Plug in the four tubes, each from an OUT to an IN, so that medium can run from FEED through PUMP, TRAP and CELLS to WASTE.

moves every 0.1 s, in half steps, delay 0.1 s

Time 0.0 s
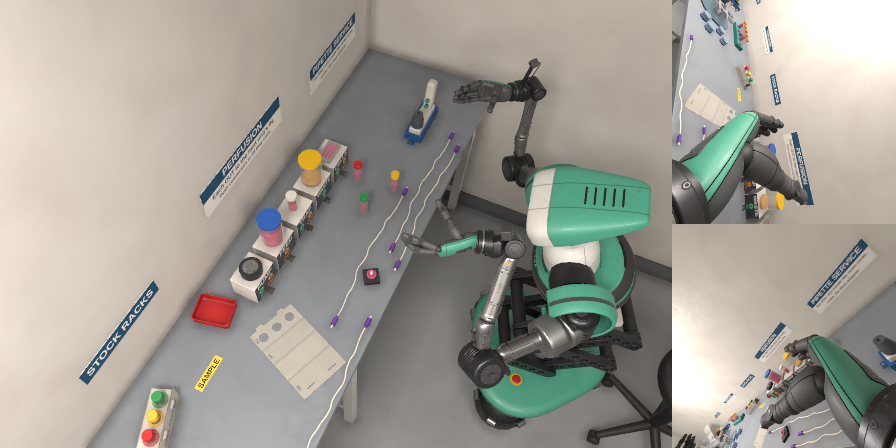C556 R601808566433493426425503567096t515488623i521606624m504606625r487607622l472604602e656895570 L547784441431483570572472564096t515512623i521394624m504394625r487393622l472396602e585852375

hold
R502492499 L504492499e496506513
R504478499e505482497 L506476500499500502500e494506540
R508462500501500502500e510464495 L509458498e500498556
R508450500e514452494 L509444498501500502500e504488562
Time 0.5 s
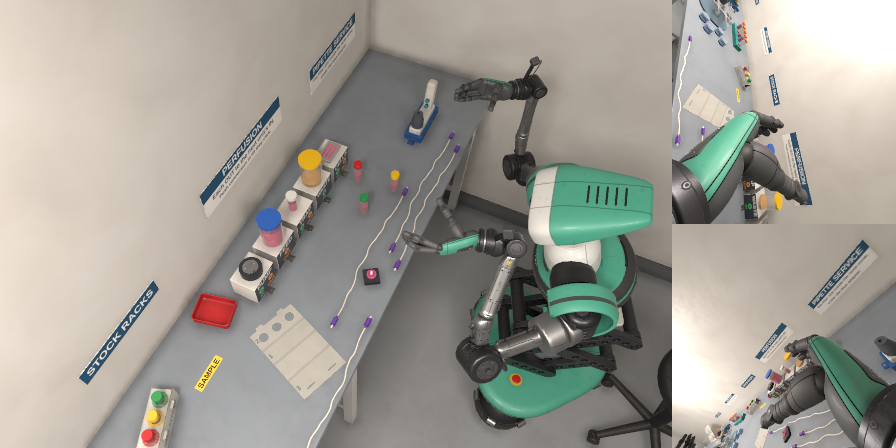C556 R601805566433493426425502567096t515488623i521606624m504606625r487607622l472604602e657893570 L547780441431483570572473564096t515512623i521394624m504394625r487393622l472396602e585853379

R506442500e515444498 L507438498e508480565
R501446498e512448495 L502448501e513478554
R498454499e511452491 L498456501e516478543
R498458499e511456491 L496458499e519478539
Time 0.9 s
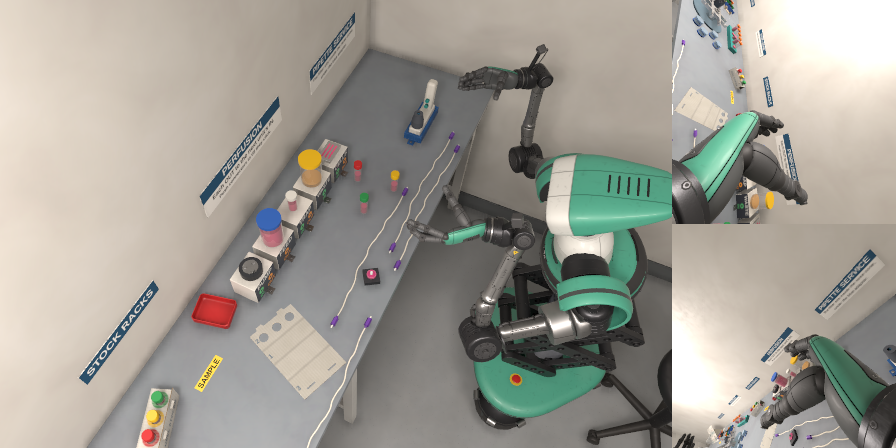C556 R603793566434493426425501567096t515488623i521606624m504606625r487607622l472604602e659882570 L549769441431482571572473564096t515512623i521394624m504394625r487393622l472396602e586849391

R498458499e513456491 L498458499e519476539
R498460499e513456491 L498460499e521478542
R498462501e511458491 L498462501e523480549
R496468501e512462489 L496470501501498498500e526484554
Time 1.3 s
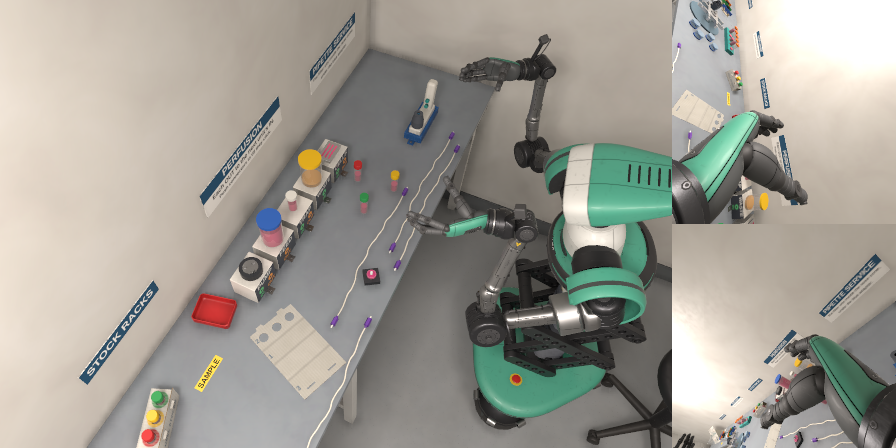C556 R602785566434493426425501567096t515488623i521606624m504606625r487607622l472604602e662873568 L548760441431482571572473564096t515512623i521394624m504394625r487393622l472396602e590844399

R494480500499500498500e511472484 L494482500e529494555
Re508488488 L494494500e523506549
R498500499 L496502501e510506530
L496504499501500498500
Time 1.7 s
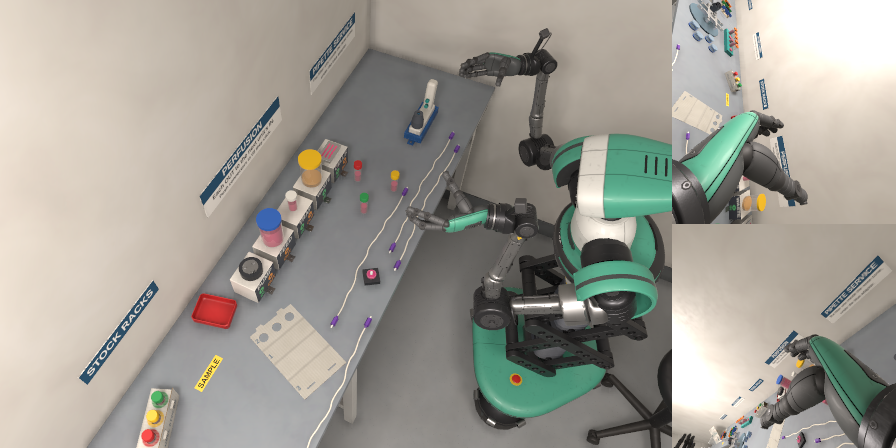C556 R601781566434493426425503566096t515488623i521606624m504606625r487607622l472604602e664867566 L547757441431483570572472564096t515512623i521394624m504394625r487393622l472396602e595842410

hold
hold
B501501499
B504505496
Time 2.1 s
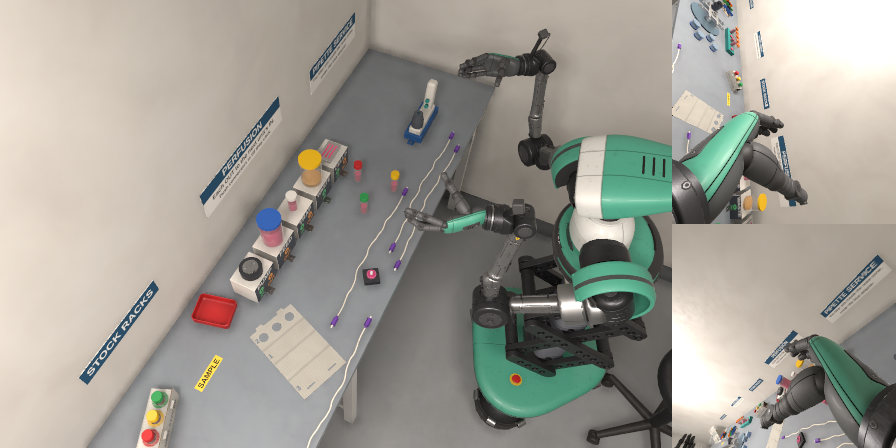C556 R601781566433493426425503567096t515488623i521606624m504606625r487607622l472604602e664867566 L546757441431483570572472564096t515512623i521394624m504394625r487393622l472396602e595843412

B510511490
B517519484
B523526478
B529532473
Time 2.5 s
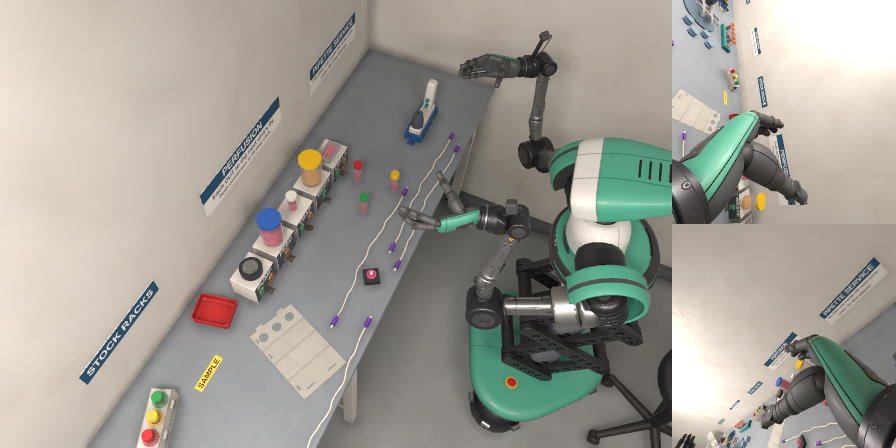C556 R600781565431493428428503569096t515488623i521606624m504606625r487607622l472604602e663867563 L542757441433483573574472561096t515512623i521394624m504394625r487393622l472396602e590843410

B534537468
B538541464
B541544461
B543546459
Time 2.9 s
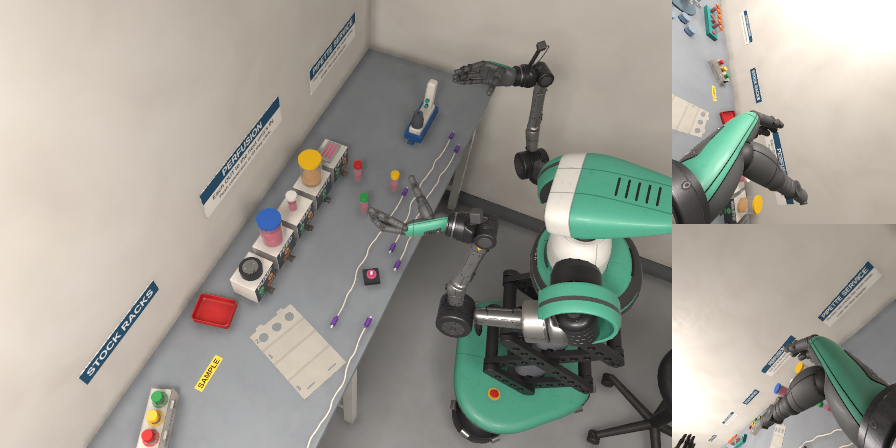C556 R594781558424493435435503576096t515488623i521606624m504606625r487607622l472604602e657867551 L524757441440483579579472554096t515512623i521394624m504394625r487393622l472396602e571843406

B544547459
B544547459
B542545460
B540543462
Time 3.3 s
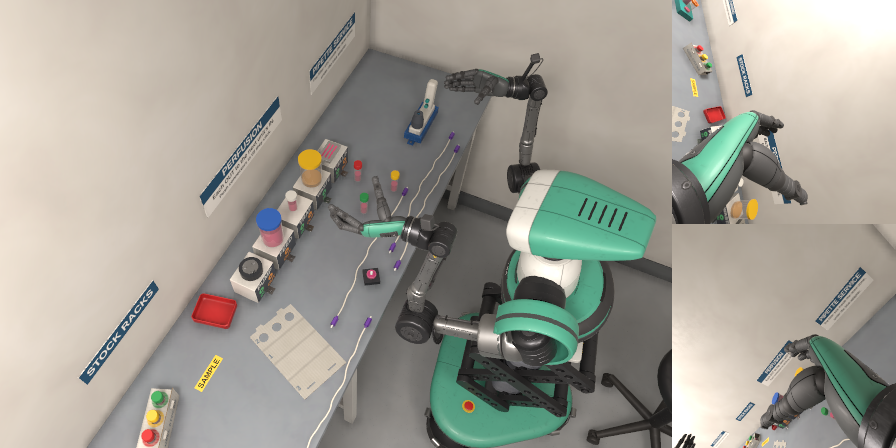C556 R587781551418493443443503582096t515488623i521606624m504606625r487607622l472604602e648867537 L505757442449483584584472546096t515512623i521394624m504394625r487393622l472396602e545843402

B536539466
B532535470
B527529474
B521523479
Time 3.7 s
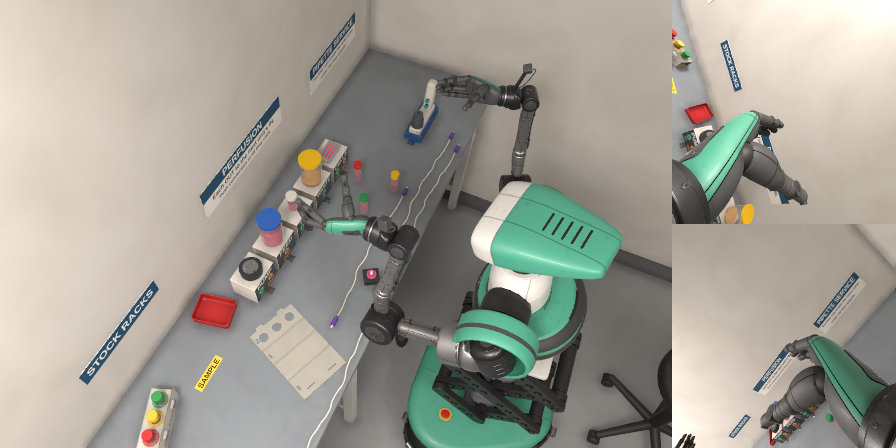C556 R579781546413493452451503587096t515488623i521606624m504606625r487607622l472604602e639867526 L487757446458483589589472537096t515512623i521394624m504394625r487393622l472396602e523843402

B514516486
B507509493
hold
hold
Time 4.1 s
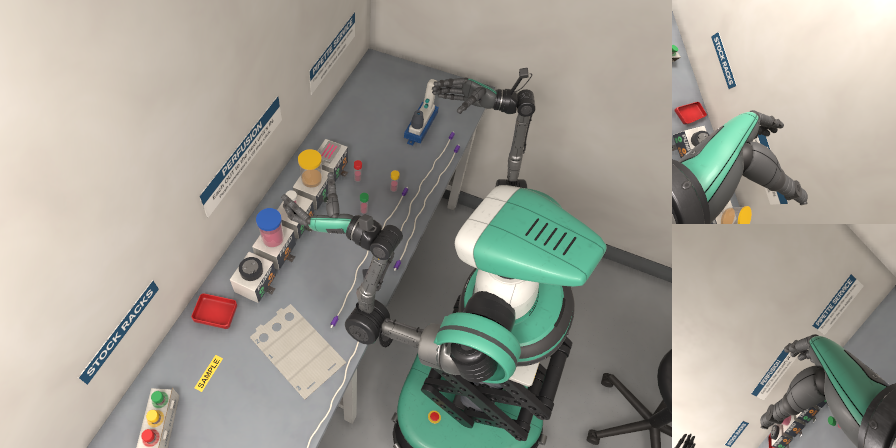C556 R576781544411493456455503589096t515488623i521606624m504606625r487607622l472604602e635867521 L479758448462483591590472533096t515512623i521394624m504394625r487393622l472396602e514843403

hold
hold
hold
hold
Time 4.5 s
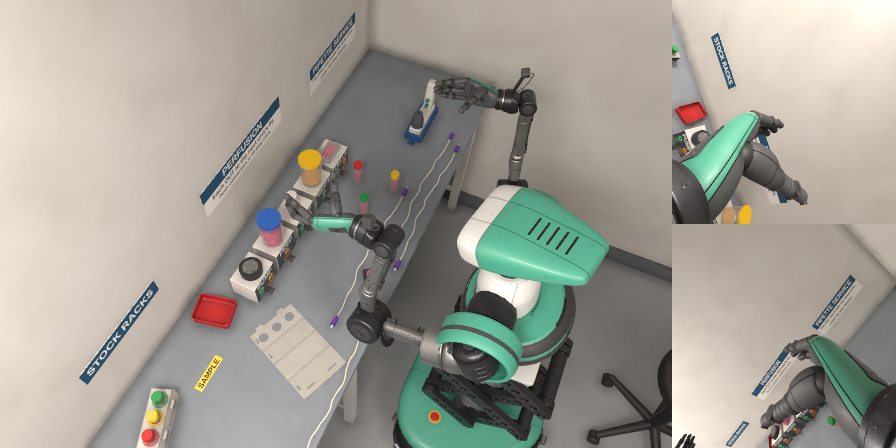C556 R577781544411493456455503589096t515488623i521606624m504606625r487607622l472604602e635867521 L480757448462483591590472533096t515512623i521394624m504394625r487393622l472396602e514843403

hold
hold
hold
hold
hold
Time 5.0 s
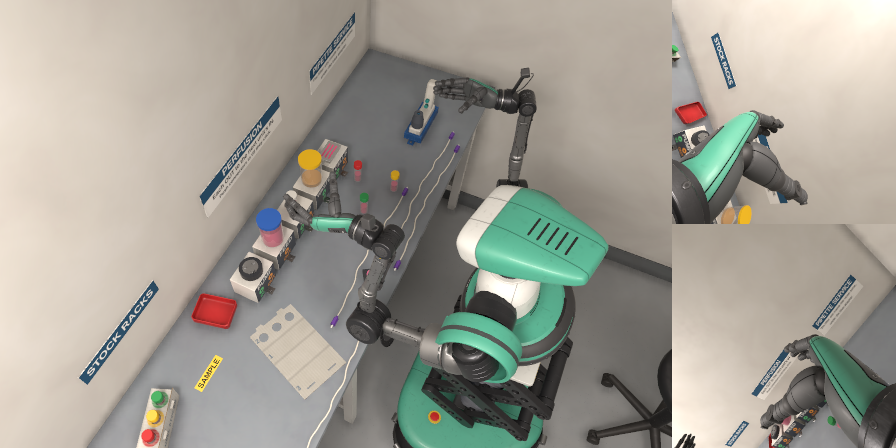C556 R577781544411493456455503589096t515488623i521606624m504606625r487607622l472604602e635867521 L480757448462483591590472533096t515512623i521394624m504394625r487393622l472396602e514843403

Ri499500500m500493500r500499500
Ri497500500m500467494r500480501l501492504
Ri495500500m501445473r501448487l503463506
Ri495500500m502449457r502437457l507439486
Rm502472461r502458447l506447460
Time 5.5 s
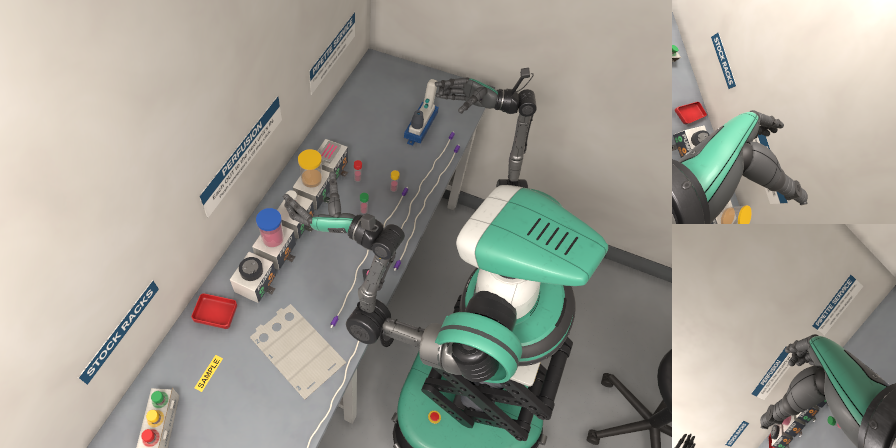C556 R577781544411493456455503589086t515488623i518605624m504571618r488582621l473591608e635867521 L480757448462483591590472533096t515512623i521394624m504394625r487393622l472396602e514843403

Rr502486461l505473456
Rm500497492r501499487l501496474
Rm500500494r500500498l500500491
R498500499t500502501i500492502r500500497l500501494
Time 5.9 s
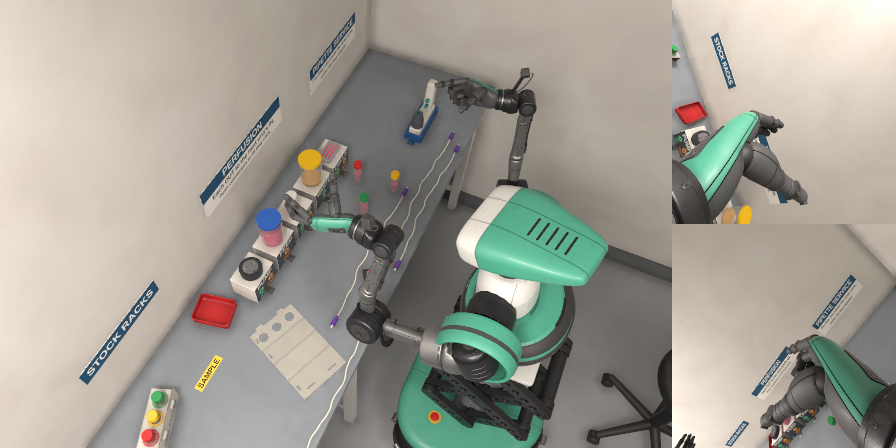C556 R577781544411493456455503589072t515488623i515605624m506543579r490540569l479538565e635867521 L480757448462483591590472533096t515512623i521394624m504394625r487393622l472396602e514843403

R482508503503500497500t500507502i500487502
R464518510505500491500t500512501i500484497
R438530517509498484500t500513501i500488494
R420542522513498479500t500510500i500490487
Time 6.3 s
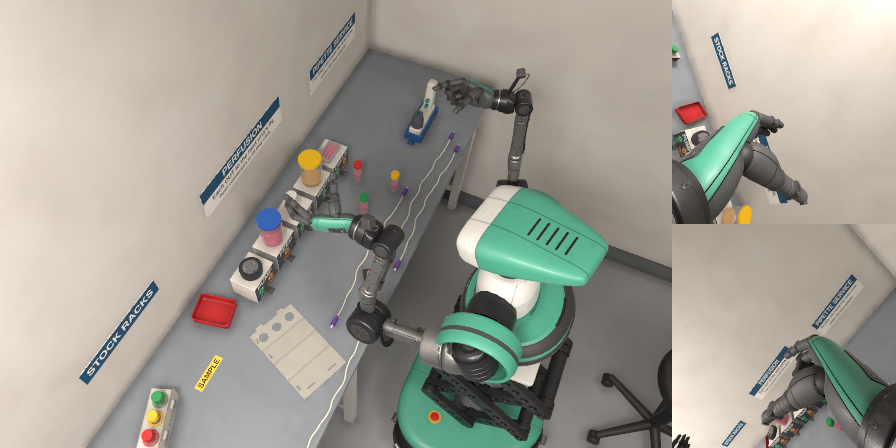C556 R573783545411496455455502589059t515493624i515592625m506544574r490540566l479539559e635867521 L480757448462483591590472533096t515512623i521394624m504394625r487393622l472396602e514843403

R411550523514498475500i501489486
R410556521514498473500t500501497i501490489
R413558520516498474500t500505493i501490495
R416562521516498474500t501510485i501492499
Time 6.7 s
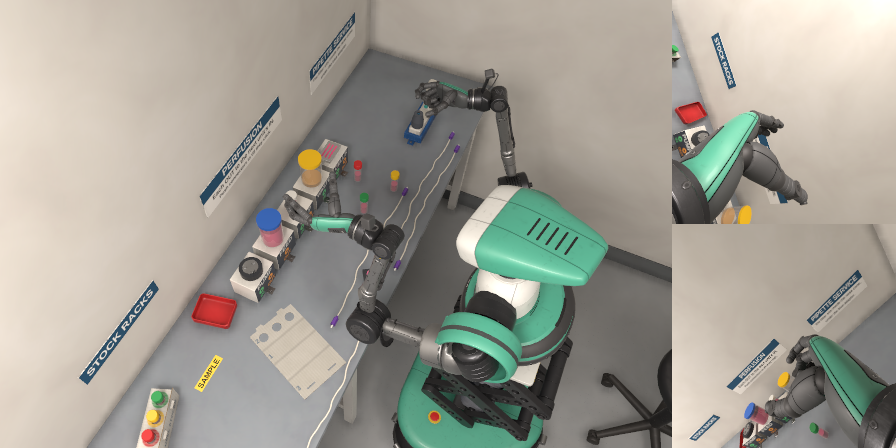C556 R556794550413516454454502589041t515504624i516576609m506544574r490540566l479539559e637863524 L480757448462483591590472533096t515512623i521394624m504394625r487393622l472396602e514843403

R421566520517498472500t501511484
R423570519517498472500t500505489i499508500
R426574517517498472500
R428578516517500470500
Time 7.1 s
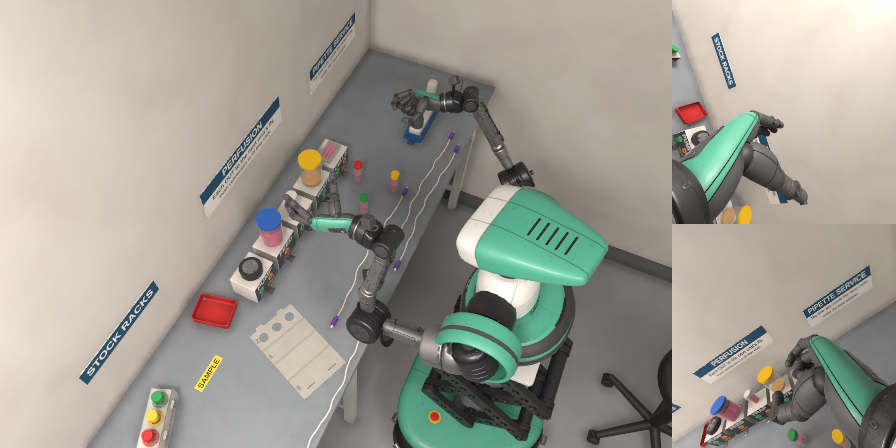C556 R541806553418535455452500588026t516515609i517569608m506544574r490540566l479539559e638857528 L480757448462483591590472533096t515512623i521394624m504394625r487393622l472396602e514843403

R435582516518500468500
R442586514518498468500
R448590512519498470500
R453594509519498470500
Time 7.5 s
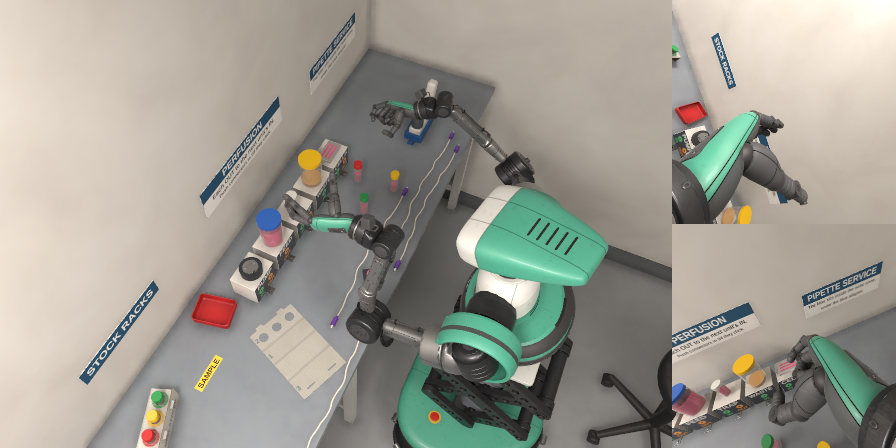C556 R525826557431560460450500587031t516515607i516579608m506544574r490540566l479539559e635850532 L480757448462483591590472533096t515512623i521394624m504394625r487393622l472396602e514843403

R458596506520498468500
R465598504518498468500
R474602503518498468500
R481602501517498472500
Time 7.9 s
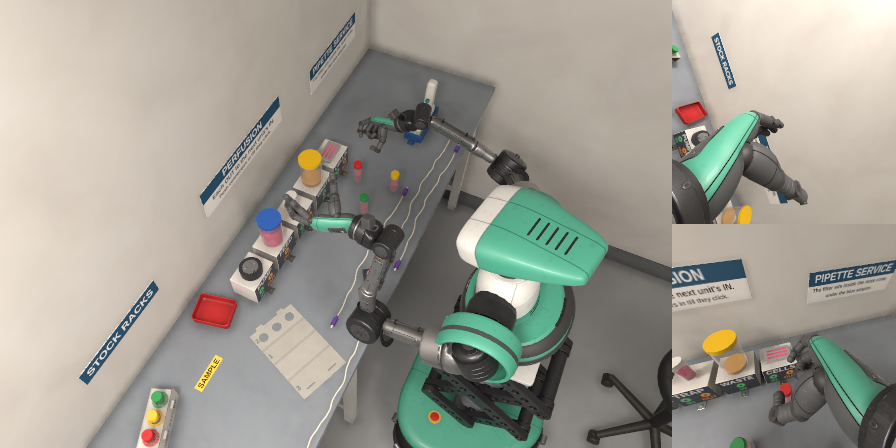C556 R517847559447579468449500586031t516515607i516579608m506544574r490540566l479539559e628850533 L480757448462483591590472533096t515512623i521394624m504394625r487393622l472396602e514843403

R489584501515498479500
R494562498508498488500
R498534499504500495500
R501512498
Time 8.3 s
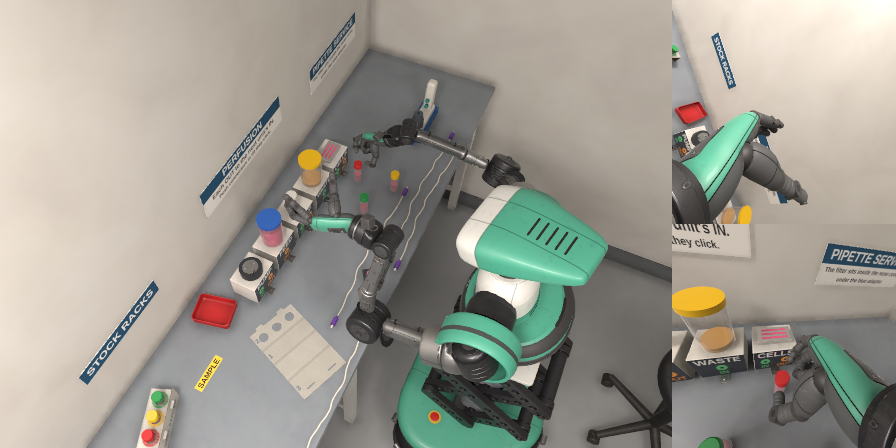C556 R515865560461589476447500585031t516515607i516579608m506544574r490540566l479539559e625853531 L480757448462483591590472533096t515512623i521394624m504394625r487393622l472396602e514843403

hold
R502498501
hold
hold
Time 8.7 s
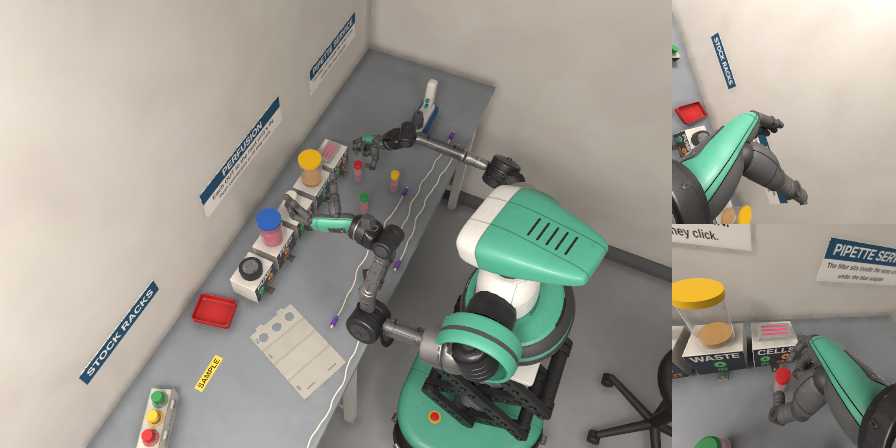C556 R515867559461589476448500585031t516515607i516579608m506544574r490540566l479539559e625853531 L480757448462483591590472533096t515512623i521394624m504394625r487393622l472396602e514843403

hold
R495504503
R491510508
R488522511
R488530513
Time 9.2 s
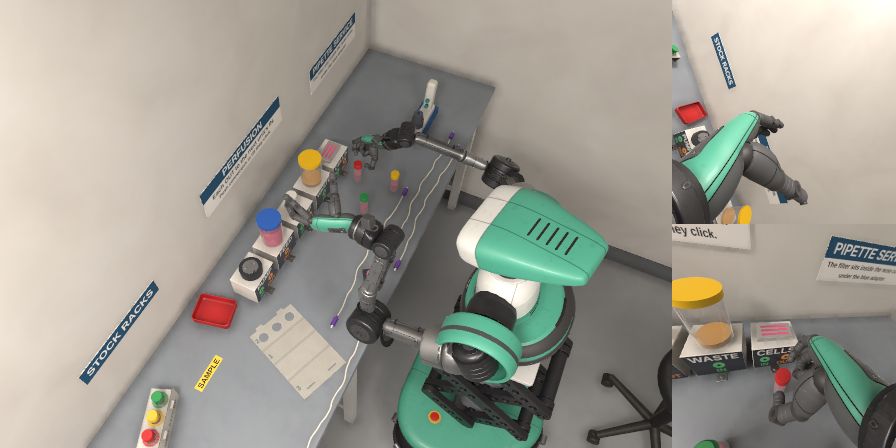C556 R514868560461589476447500585031t516515607i516579608m506544574r490540566l479539559e624854531 L480757448462483591590472533096t515512623i521394624m504394625r487393622l472396602e514843403

R489536507
R494536505t500503499i500497499
R498532501t501508499i501492500
R500524500t501511499i501488500
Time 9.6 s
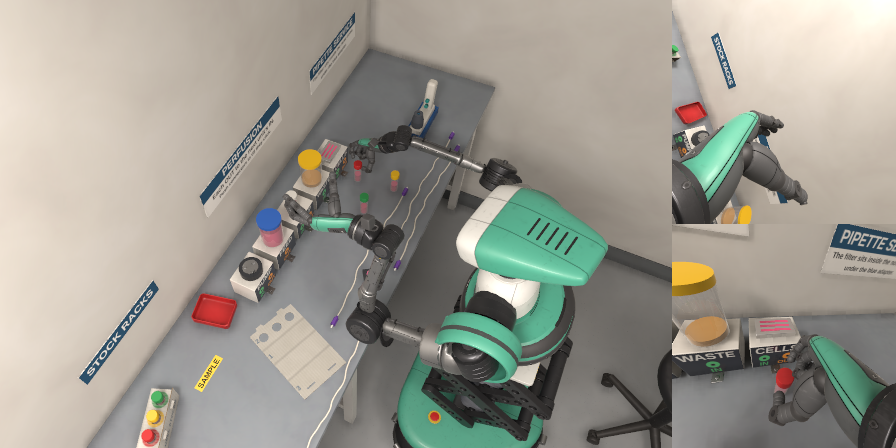C556 R512875562461589476447500585031t516516607i516578608m506544574r490540566l479539559e623856530 L480757448462483591590472533096t515512623i521394624m504394625r487393622l472396602e514843403

Rt501510500i501491500
Rt500501499i500499499r500501499
R500498500t500495500i500498500r500501500
Ri501497499
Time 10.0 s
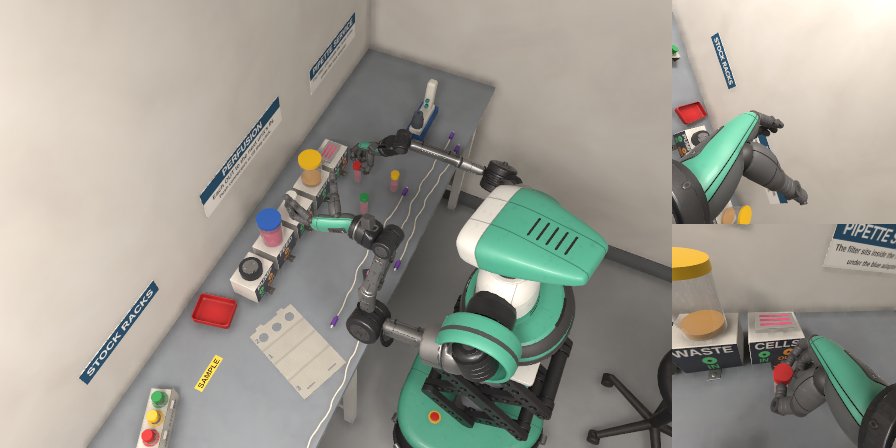C556 R512878562461589476448500585015t517526606i517568608m506544574r490540566l479539559e623857529 L480757448462483591590472533096t515512623i521394624m504394625r487393622l472396602e514843403

Rt500500499i501493499m500500497r500500498l500500498
Rt500506498i501492497r500500497
Rt501504501i500499501m500500501r500500501l500500501
Rt500500501i500500501r500500502
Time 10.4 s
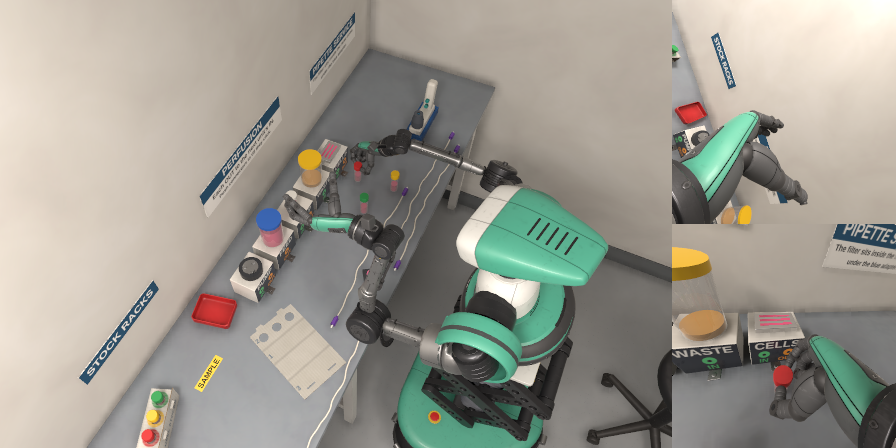C556 R512878562461589476448500585016t517523606i518564607m506544572r490540564l479539558e623857529 L480757448462483591590472533096t515512623i521394624m504394625r487393622l472396602e514843403

Rt500502500i501496499m501500500r499500500l501500500
Rt500505498i501493497m500500497r500500497l501500497
hold
R500494500t500507498i501491497m500500497r500500497l501500497
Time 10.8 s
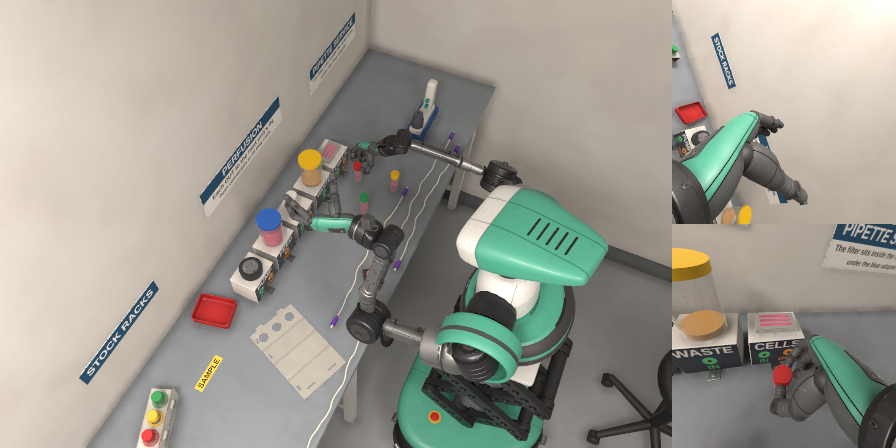C556 R512878562461589476448500585015t517524607i518564608m507544572r490540564l479539558e623857529 L480757448462483591590472533096t515512623i521394624m504394625r487393622l472396602e514843403

R500486500i502491496m500500497r500500497
R500474500m500500497l500500498
R500464500m500500497r500500497l500500498
R503452503
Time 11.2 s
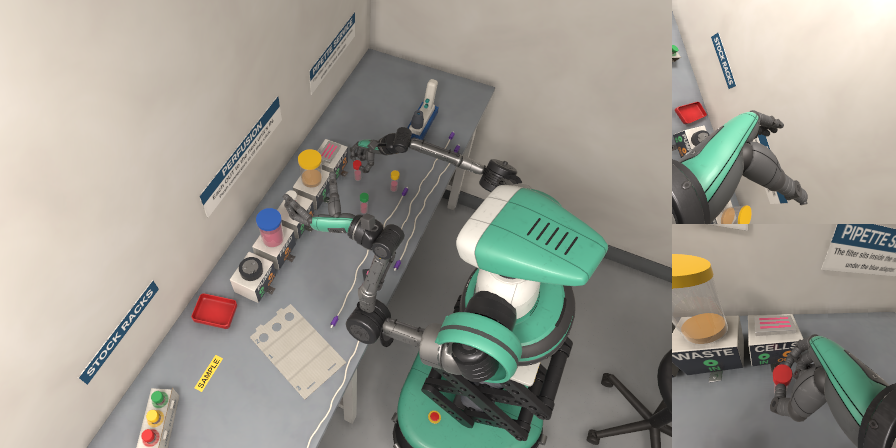C556 R512876562461589476448500585014t517525607i518565609m506544568r490540561l479539555e623856530 L480757448462483591590472533096t515512623i521394624m504394625r487393622l472396602e514843403

R505448510m500500497r500501497l500501498
R512462529
R519480548
R524492559m500501498r499501499l500501499
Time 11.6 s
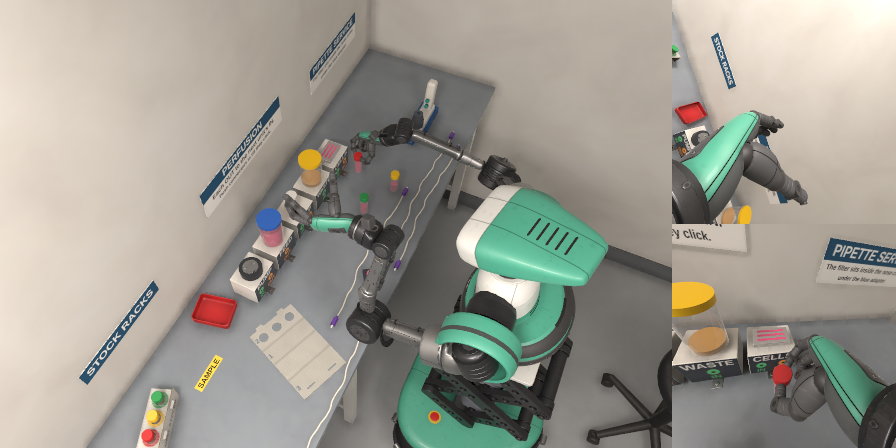C556 R513867565461589476448500585014t517526607i518565609m506544565r490541558l479540552e622853531 L480757448462483591590472533096t515512623i521394624m504394625r487393622l472396602e514843403

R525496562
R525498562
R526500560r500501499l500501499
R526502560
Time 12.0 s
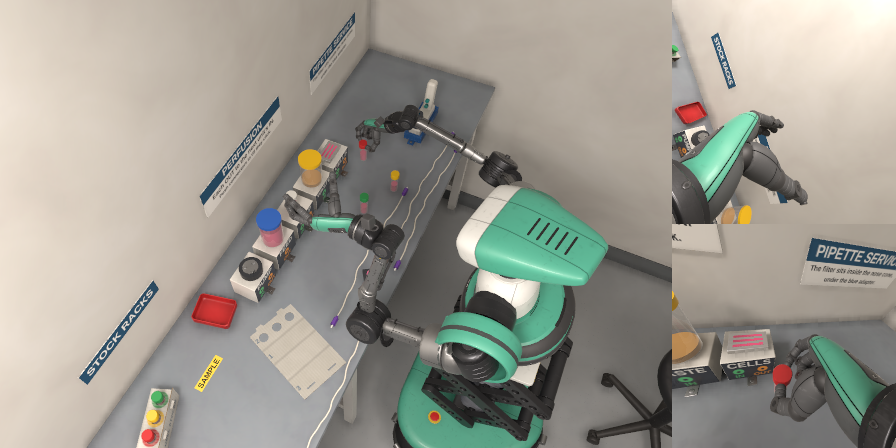C556 R518866578461589476447500585014t517526607i518565609m506545563r490542557l478541552e623850532 L480757448462483591590472533096t515512623i521394624m504394625r487393622l472396602e514843403

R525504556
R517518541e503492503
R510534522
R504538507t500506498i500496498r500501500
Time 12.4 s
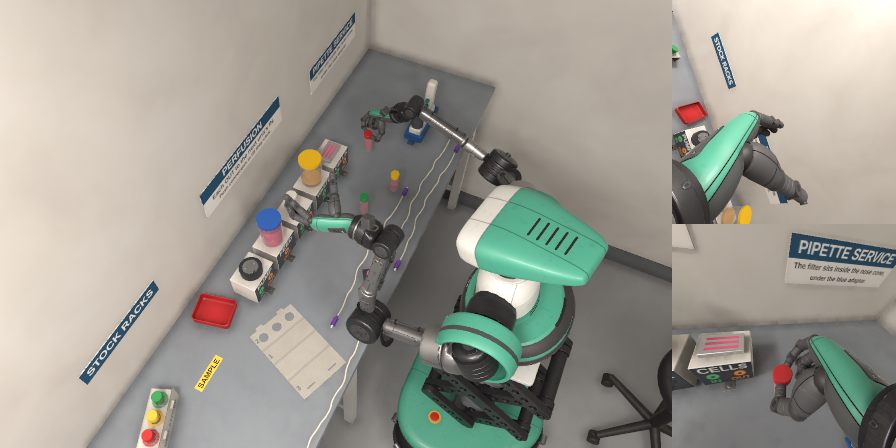C556 R523867589461589476447500585011t517527607i519562607m506545563r490542556l478542551e622849533 L480757448462483591590472533096t515512623i521394624m504394625r487393622l472396602e514843403

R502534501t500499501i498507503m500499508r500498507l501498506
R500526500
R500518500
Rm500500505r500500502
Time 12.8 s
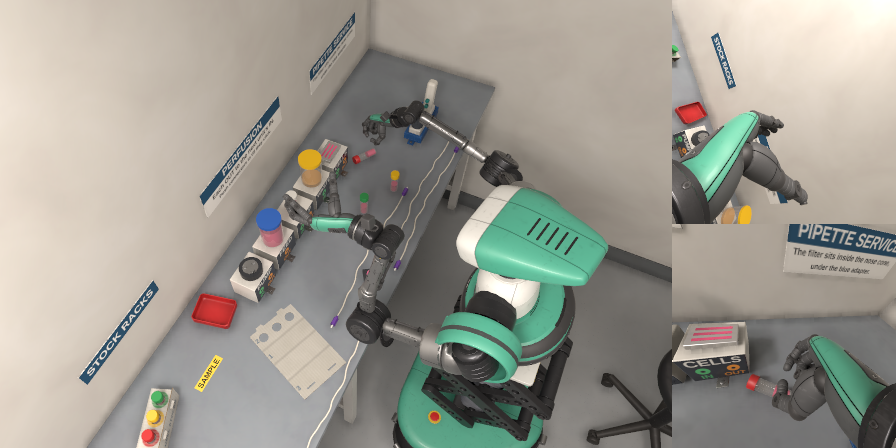C556 R523874590461589476447500585006t517531605i518561606m506544567r490541560l479541554e623850533 L480757448462483591590472533096t515512623i521394624m504394625r487393622l472396602e514843403

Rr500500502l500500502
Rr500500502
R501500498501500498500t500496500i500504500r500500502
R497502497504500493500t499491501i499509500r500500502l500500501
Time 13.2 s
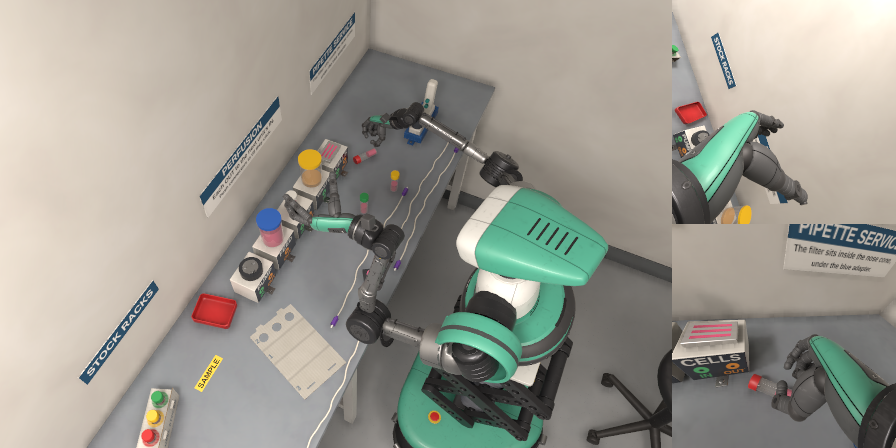C556 R523876590461589476448500585009t517529606i518564608m506543574r490540564l479540558e623851532 L480757448462483591590472533096t515512623i521394624m504394625r487393622l472396602e514843403

R495504494508500486500t498486502i498514501
R493508489513498479500l500499501
R489510488518498474500i499506500
R488514486519498470500
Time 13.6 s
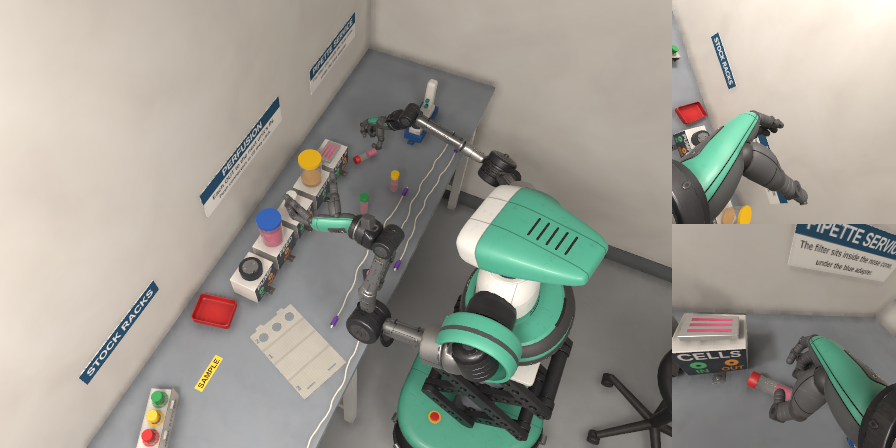C556 R523877589467592480448500585026t516518608i516575608m506543574r490540566l478540559e621850533 L480757448462483591590472533096t515512623i521394624m504394625r487393622l472396602e514843403

R488514486520500468500
R488514486520500468500
R488516486519498470500
R489518486519498470500
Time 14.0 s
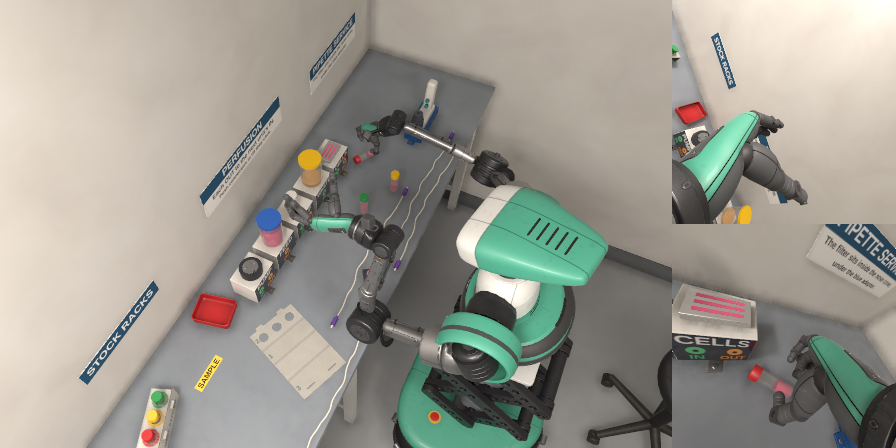C556 R521880586491599494447500585031t515515608i516579608m506543574r490540566l478539560e614849532 L480757448462483591590472533096t515512623i521394624m504394625r487393622l472396602e514843403

R489518488519498472500
R490516491516500475500
R494510492512500483500
R497504495
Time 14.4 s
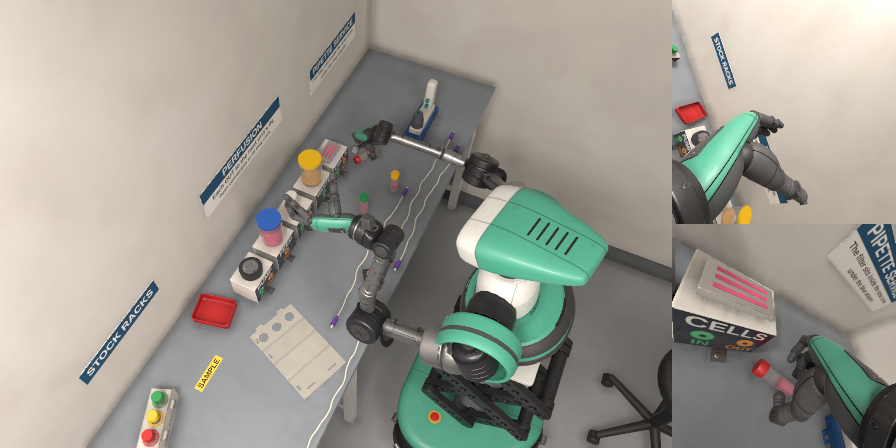C556 R520884585511599507446500584031t515515608i516579608m506543574r490540566l478539560e607848531 L480757448462483591590472533096t515512623i521394624m504394625r487393622l472396602e514843403

hold
hold
hold
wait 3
R499506502
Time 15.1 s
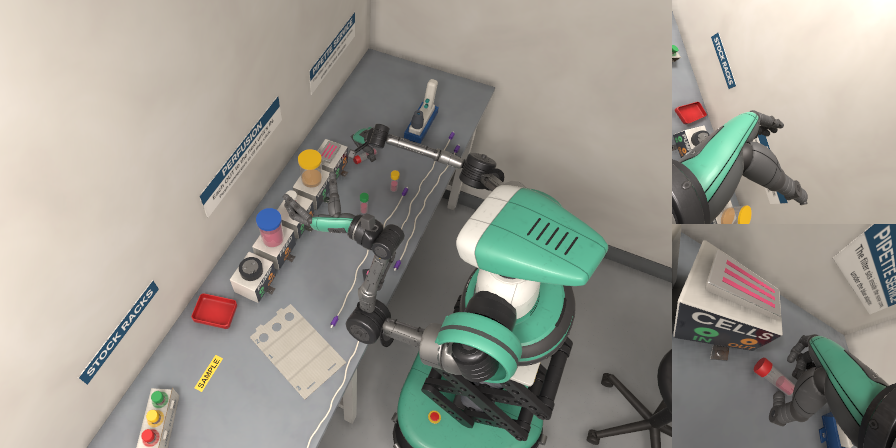C556 R519885584514599509446500584031t515515608i516579608m506543574r490540566l478539560e606848530 L480757448462483591590472533096t515512623i521394624m504394625r487393622l472396602e514843403

R496514505501502498500
R496524507501504498500
R496530507500504500500
R498534506500504500500
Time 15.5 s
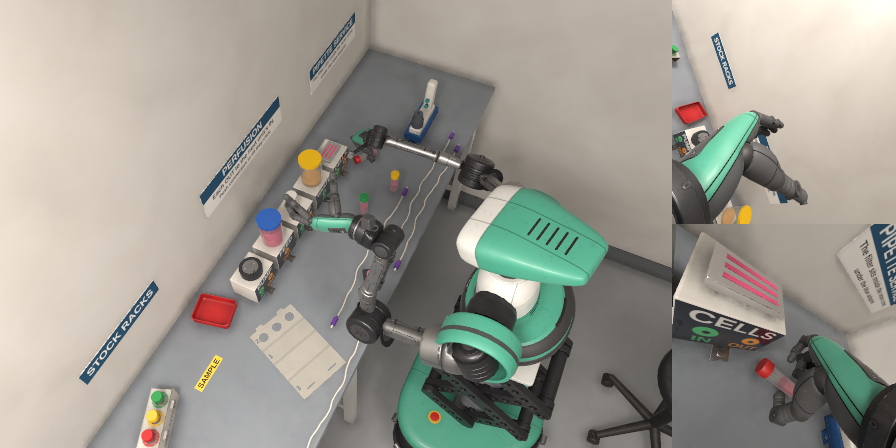C556 R519887585515598509447500585031t515515608i516579608m506543574r490540566l478539560e604849530 L480757448462483591590472533096t515512623i521394624m504394625r487393622l472396602e514843403

R499534502t501502498i501497499
R500528500t501508498i501492499
R500520500t501511499i501488500
Rt501512500i501488501
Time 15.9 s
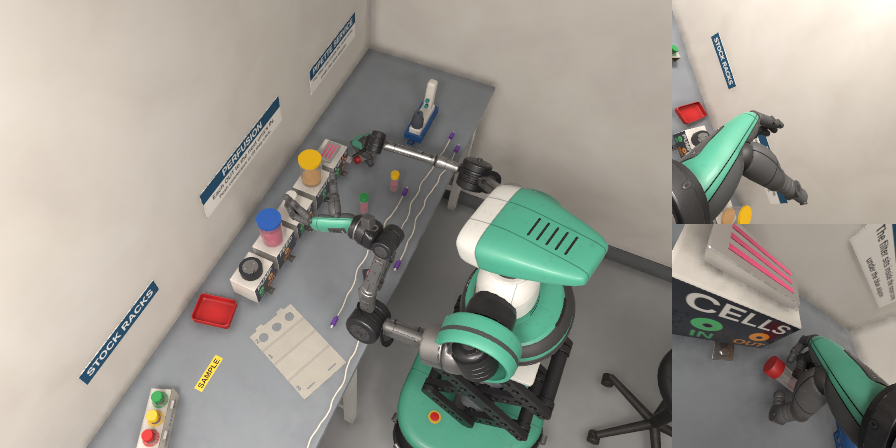C556 R519894586515598509448500586027t516517607i516576607m506543574r490540566l478539560e603851528 L480757448462483591590472533096t515512623i521394624m504394625r487393622l472396602e514843403

Rt501508500i500495500m500500501
Rt501505500i501496500
Rt501500500i500499499
Rt499493499i501496498r500500499l501500499
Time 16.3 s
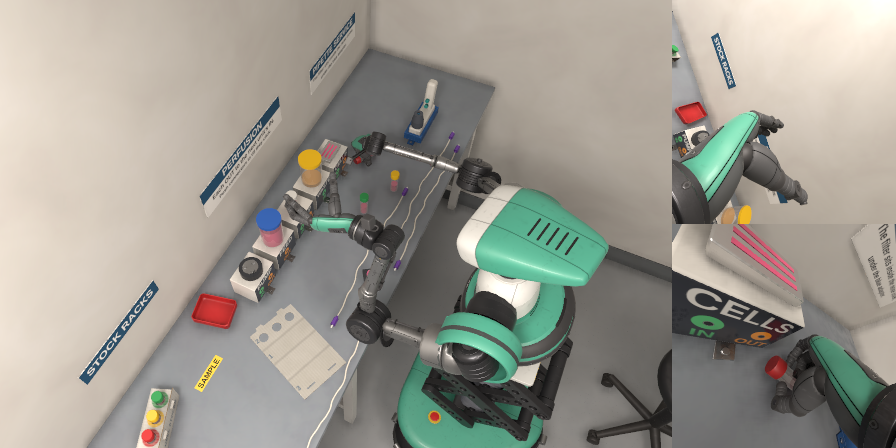C556 R518895586515598509448500586011t517528607i517566608m506543573r490540566l478539560e603851528 L480757448462483591590472533096t515512623i521394624m504394625r487393622l472396602e514843403

Rt499497498i501493497m500500498r500500497l501500497
Rt499501498i501492497m500500497
Rt500503499m500500497r500500497l501500497
Rt501506499i501493499m500500497r500500497l501501497
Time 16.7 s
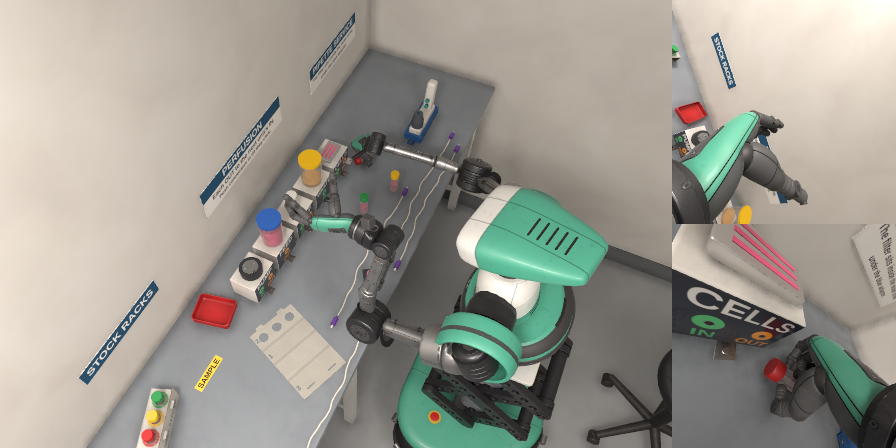C556 R518896586515598509448500586013t516525606i518561606m506543571r490540564l479539557e603851528 L480757448462483591590472533096t515512623i521394624m504394625r487393622l472396602e514843403

Rm500500497r500500497
Rt500501500i500496500m500500497r500500497l500500498
R500496500t500500499i501495498m500500497r500500497l500500498
R500488500m500500497
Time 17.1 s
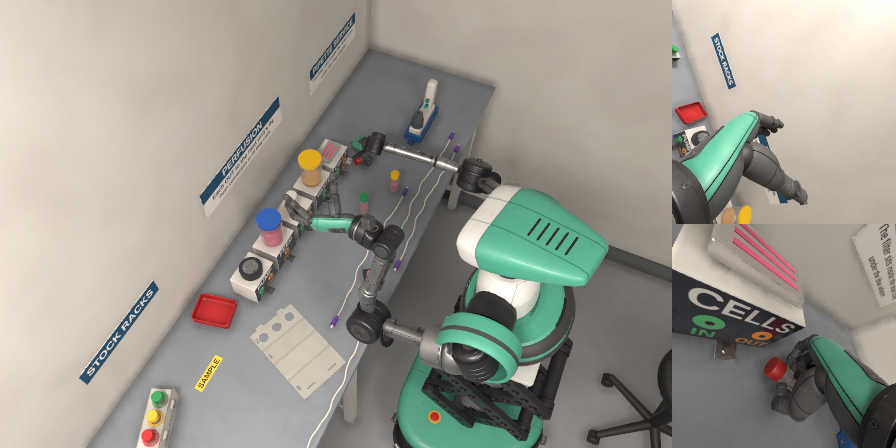C556 R518895586515598509448500586011t517527607i518562608m506543567r490540560l479540554e603851528 L480757448462483591590472533096t515512623i521394624m504394625r487393622l472396602e514843403

R500472500t500500499m500501498r500501498l500501499
R502458501499502504500
R503460503496504513500m500501500r500502500l500501500
R505470504493506525500
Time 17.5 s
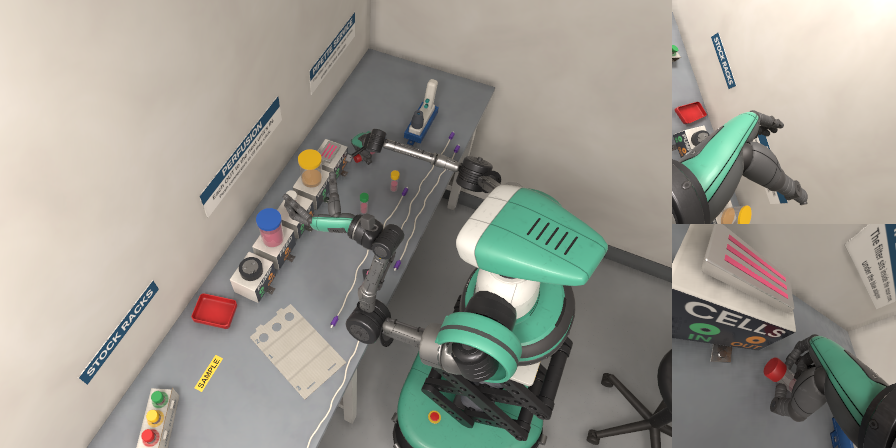C556 R518890586514599509449500586012t517525606i518561607m506544564r490541558l479540553e603850529 L479757448462483591590472533096t515512623i521394624m504394625r487393622l472396602e514843403

R505478504490508533500m500500501
R507480506489510536500e549504511
R507484506487510536500
R507484504487508536500
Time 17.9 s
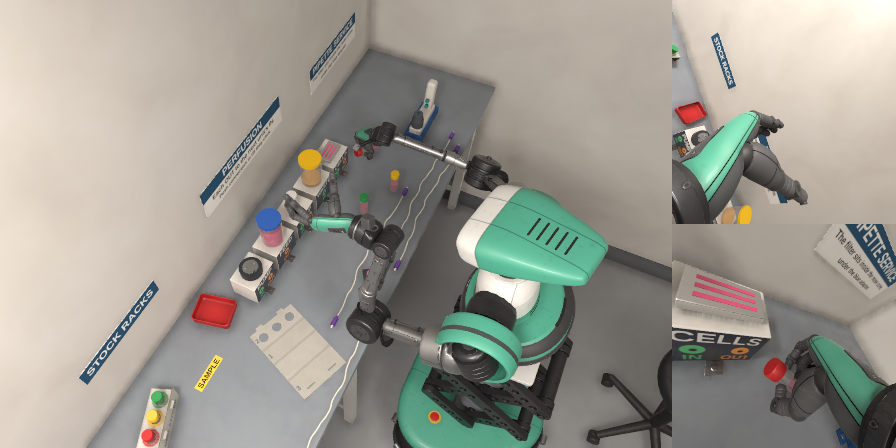C556 R519885587494600502454495589013t517525606i518561607m506544565r490542558l479541553e611851531 L480757448462483591590472533096t515512623i521394624m504394625r487393622l472396602e514843403

R507484504488508538500
R507484504488510538500
R507486504489510536500
R507488504489510536500
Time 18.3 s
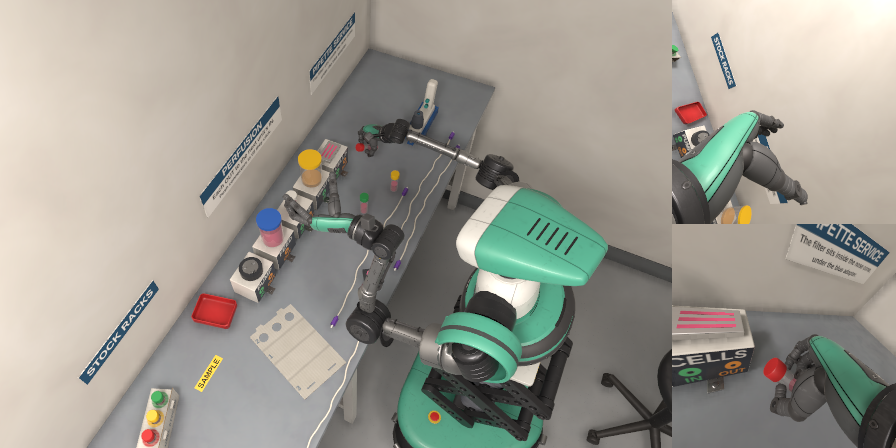C556 R519882587468594495462491592013t517525606i518561607m506544565r490542558l479541553e621853531 L480757448462483591590472533096t515512623i521394624m504394625r487393622l472396602e514843403

R507488506488510538500
R505490506488508538500
R507492506489508536500
R507492504489510536500
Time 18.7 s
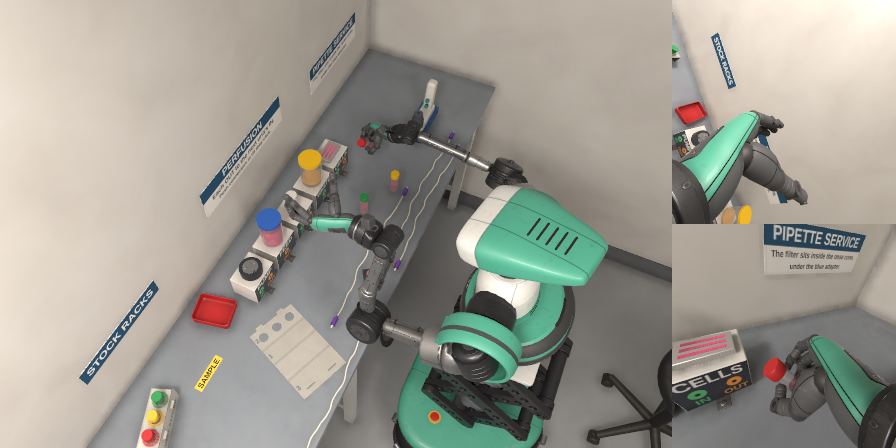C556 R519879588446584492470490595013t517525606i518561607m506544565r490542558l479541553e629856530 L480757448462483591590472533096t515512623i521394624m504394625r487393622l472396602e514843403

R507494504489510536500
R505496504489510536500
R505498504488510538500
R505500504488510538500
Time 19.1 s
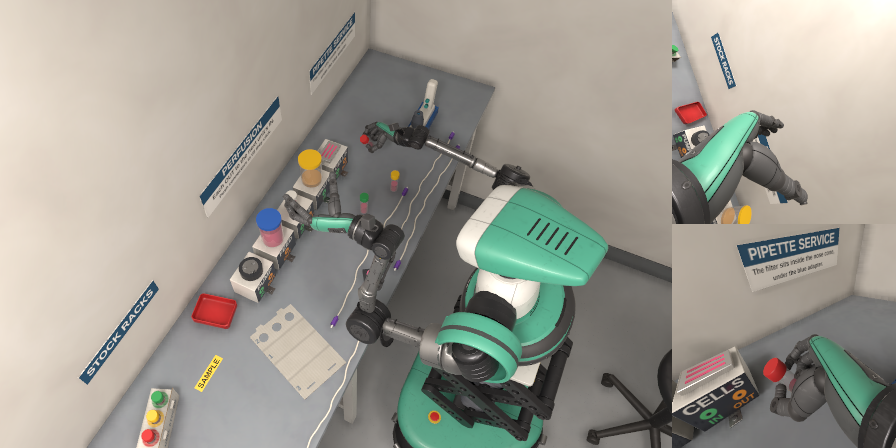C556 R520877589423564490480491598013t517525606i518561607m506544565r490542558l479541553e634860526 L480757448462483591590472533096t515512623i521394624m504394625r487393622l472396602e514843403

R505502504489508536500
R505504506489508536500
R505506506489510536500
R503506503489510536500
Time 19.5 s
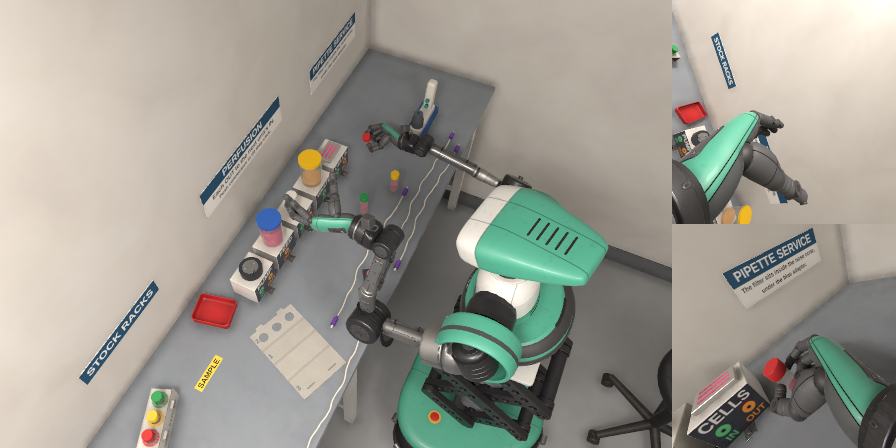C556 R520876590409540491488495599013t517525606i518561607m506544565r490542558l479541553e636867521 L480757448462483591590472533096t515512623i521394624m504394625r487393622l472396602e514843403

R503508503491508531500
R501508502494506521500
R502506501497504511500
hold
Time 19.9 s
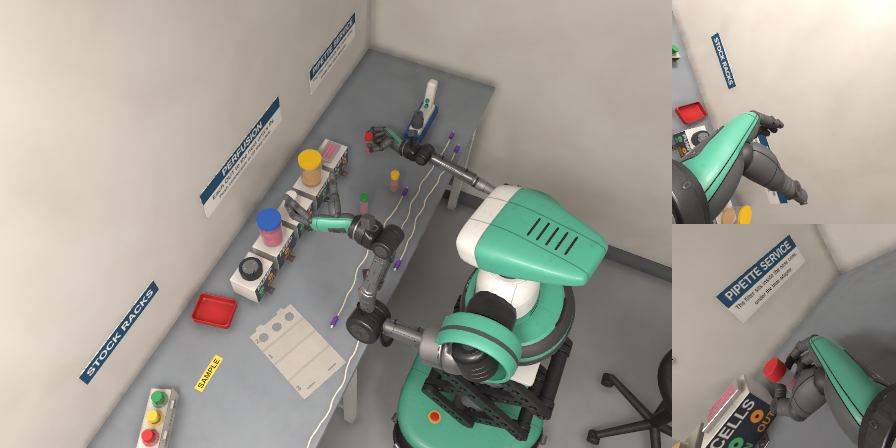C556 R521877591402519494494500600013t517525606i518561607m506544565r490542558l479541553e635872516 L480757448462483591590472533096t515512623i521394624m504394625r487393622l472396602e514843403

hold
R500498500
hold
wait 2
R500506500
